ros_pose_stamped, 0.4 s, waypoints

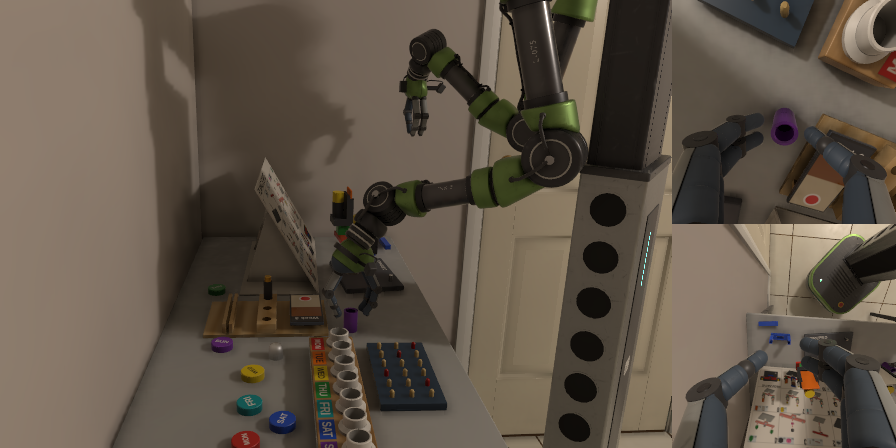R 483 -222 367, 0 0 -100, -77 64 0, 35, tips 0 -27 145, 12 25 146, -12 26 147. L 316 310 51, -1 0 -100, 53 85 0, 44, tips 0 31 146, 12 -30 146, -12 -30 146. Base. Camera -334 1276 578, 56 -78 -28, -81 -59 2
right_pose: {position: {x: 0.4828, y: -0.2220, z: 0.3667}, orientation: {x: 0.424, y: -0.906, z: 0.000, w: 0.001}}
right_gripper: {position: 0.0353}
right_thumb: {thumb_x: 0.0000, thumb_y: -0.0267, thumb_z: 0.1453}
right_index: {index_x: 0.0115, index_y: 0.0255, index_z: 0.1464}
right_middle: {middle_x: -0.0115, middle_y: 0.0260, middle_z: 0.1469}
left_pose: {position: {x: 0.3163, y: 0.3097, z: 0.0508}, orientation: {x: -0.276, y: -0.961, z: 0.000, w: 0.003}}
left_gripper: {position: 0.0437}
left_thumb: {thumb_x: 0.0000, thumb_y: 0.0310, thumb_z: 0.1455}
left_index: {index_x: 0.0115, index_y: -0.0297, index_z: 0.1464}
left_middle: {middle_x: -0.0115, middle_y: -0.0298, middle_z: 0.1464}
base: {forward: 0.0000, left: 0.0000, turn_left: 0.000}

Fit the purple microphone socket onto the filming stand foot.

right_pose: {position: {x: 0.4827, y: -0.2218, z: 0.3667}, orientation: {x: 0.424, y: -0.906, z: 0.000, w: 0.001}}
right_gripper: {position: 0.0351}
right_thumb: {thumb_x: 0.0000, thumb_y: -0.0266, thumb_z: 0.1451}
right_index: {index_x: 0.0115, index_y: 0.0249, index_z: 0.1463}
right_middle: {middle_x: -0.0115, middle_y: 0.0257, middle_z: 0.1465}
left_pose: {position: {x: 0.3169, y: 0.3102, z: 0.0441}, orientation: {x: -0.276, y: -0.961, z: 0.000, w: 0.002}}
left_gripper: {position: 0.0436}
left_thumb: {thumb_x: 0.0000, thumb_y: 0.0308, thumb_z: 0.1454}
left_index: {index_x: 0.0115, index_y: -0.0298, index_z: 0.1463}
left_middle: {middle_x: -0.0115, middle_y: -0.0296, middle_z: 0.1463}
